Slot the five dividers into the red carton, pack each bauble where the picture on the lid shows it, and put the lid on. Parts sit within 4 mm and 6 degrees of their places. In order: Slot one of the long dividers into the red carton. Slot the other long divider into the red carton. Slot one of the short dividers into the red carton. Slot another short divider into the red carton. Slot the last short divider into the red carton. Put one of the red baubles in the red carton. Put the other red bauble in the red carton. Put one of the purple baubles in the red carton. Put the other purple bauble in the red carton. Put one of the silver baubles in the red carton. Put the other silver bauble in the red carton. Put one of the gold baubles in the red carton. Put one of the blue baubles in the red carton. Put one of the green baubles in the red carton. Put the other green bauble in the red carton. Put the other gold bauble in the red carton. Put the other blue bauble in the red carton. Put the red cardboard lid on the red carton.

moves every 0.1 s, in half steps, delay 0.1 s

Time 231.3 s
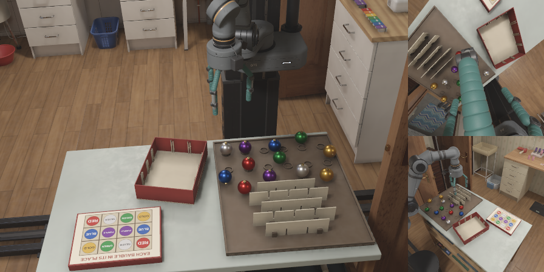C537 R508705561500600500400500494128e521633618

hold
R500506500
R500520500e500518500
R500536500e500536500
R500546500e500544500
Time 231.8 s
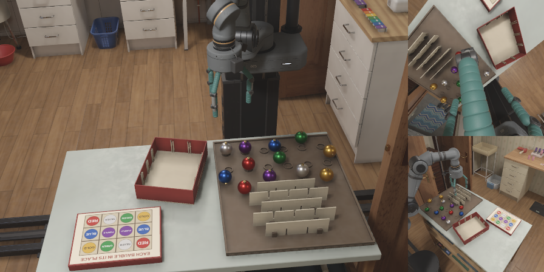C537 R508709561500600500400500494128e521637618

R500546500e500542500
R500538500e500542500
R500522500e500532500
hold
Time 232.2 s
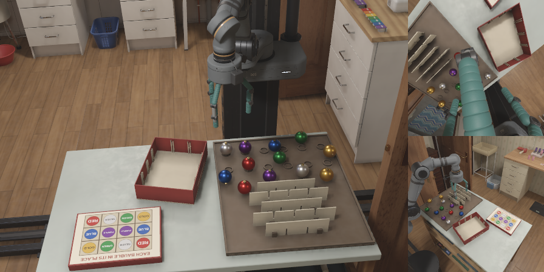C537 R508717561500600500400500494128e521645618

hold
hold
hold
hold
R515518494500514500460
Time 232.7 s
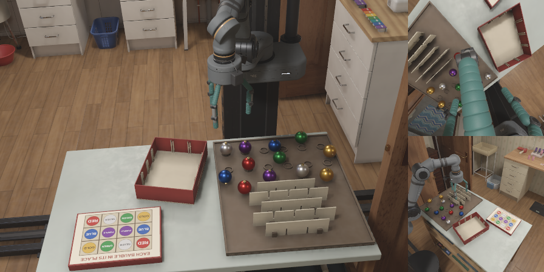C537 R508717561500600500400500494128e521645618

R531536486500528500460
R540546480500534500460
R542548481500534500460
R539548482500536500460
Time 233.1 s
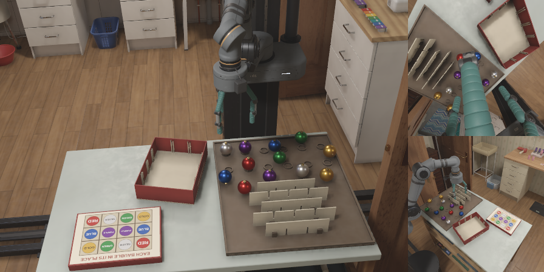C537 R513723558500600500401500510112e524646616

R539546482500536500460
R540546480500536500460
R540546480497536500460
R539546482497536500460
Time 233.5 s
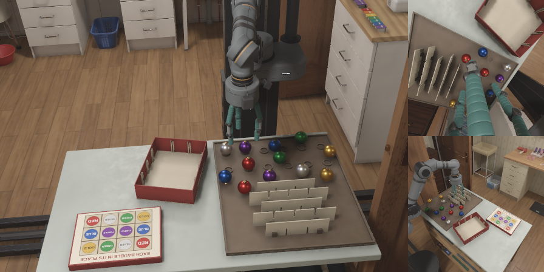C537 R521733554500600501407500537076e529648611

R539544482498536499461
R539546482500536500500
R540548480500536500500
R542546481500536500500
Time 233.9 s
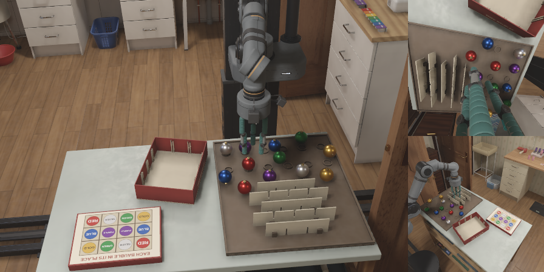C537 R530743550500600501420500560040e534652605

R540546480499536502500
R540546480497536500500
R540544480498536499500
R540540480498536499500
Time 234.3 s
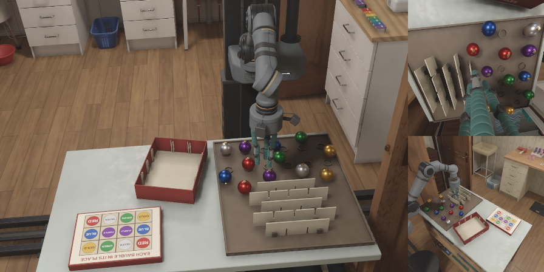C537 R540755545500600500442500582028e541658598

R544536478499536502500
R550528478499536502500
R552522474500536500500
R552516474498536499500
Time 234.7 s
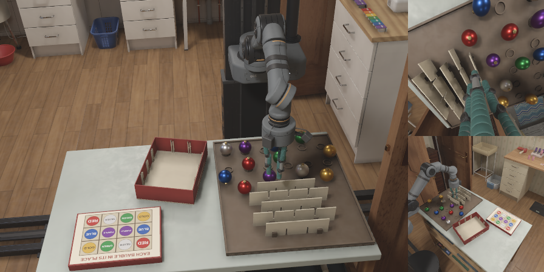C537 R548762541500600501463499593028e546662594

R552512474498534499500
R550506478498530499500
R543504480499526502500
R524502488499516502500
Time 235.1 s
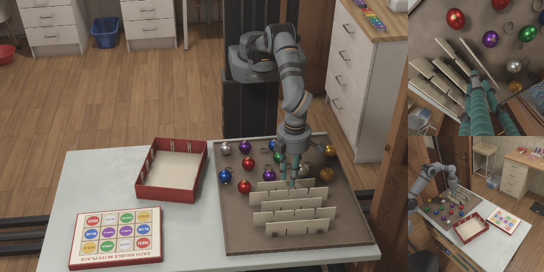C537 R559764536501600501488500599028e554668590

hold
R498500499
hold
R501504498
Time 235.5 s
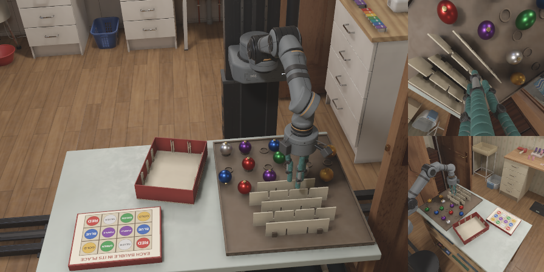C537 R562765534500600500495500600028e556670589

R500522497
R500542497
R500546497
R500536497
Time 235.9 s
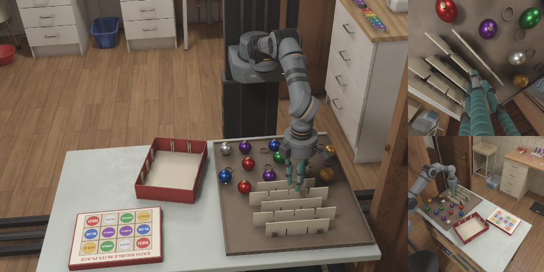C537 R563769534500600500495500600028e556673588

R500520500
R500506500498500499500
hold
hold
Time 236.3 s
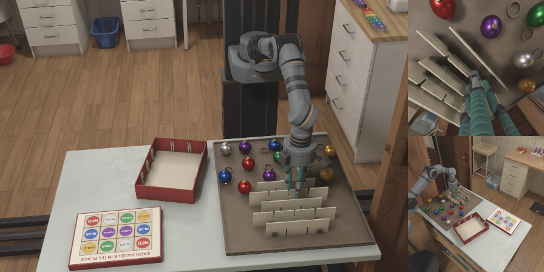C537 R563774534500600500494500600028e557675586

R500500500500500500478
hold
hold
hold
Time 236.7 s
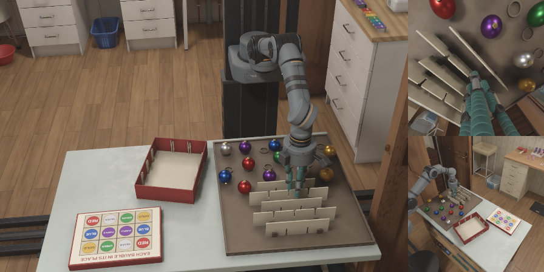C537 R563774534500600500495500600020e556675587

hold
hold
R500496500
R500478500
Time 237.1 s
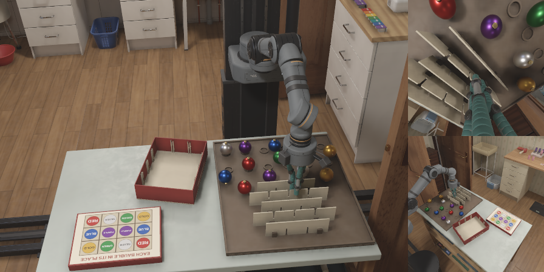C537 R563774534500600500495500600008e556675587

R498456499
R493434502
R485422506500498500500
R455430519500486500500
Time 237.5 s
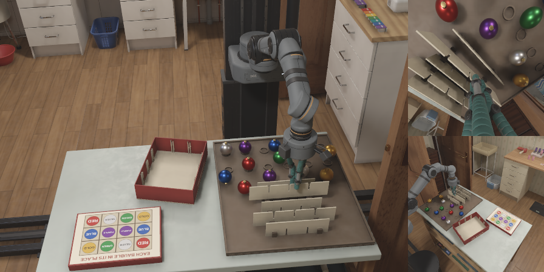C537 R562766534500600499494501600007e556671589

R427448530502472501500
R407464537502466501500
R401472541502464501500
R399482544502464501500
